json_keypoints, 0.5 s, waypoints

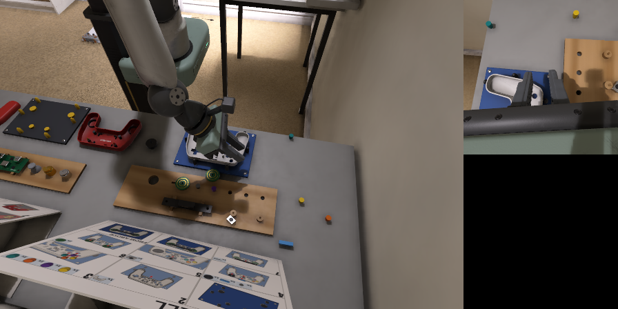R 359 -387 87, 62 9 -78, 16 -99 2, 23. Base. Camera 415 -742 615, -11 54 -83, 98 20 0
{"arm": {"points": [284.6, -397.1, 180.6, 355.3, -365.4, 86.5, 362.3, -408.2, 87.3]}, "base": [0.0, 0.0, 0.000]}

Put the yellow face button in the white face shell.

{"arm": {"points": [473.3, -435.0, 203.5, 483.4, -409.5, 84.7, 501.9, -448.7, 85.8]}}
